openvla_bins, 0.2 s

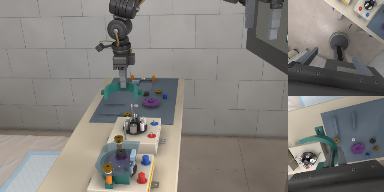R -75 -46 1261, 4 91 42, 11 -42 90, 12. L 292 -170 862, 4 91 42, -18 -41 90, 110. Base. Camera 623, -4 -91 -42

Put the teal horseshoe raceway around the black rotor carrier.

127 132 120 127 102 116 0 128 128 128 128 128 128 255 128 128 128
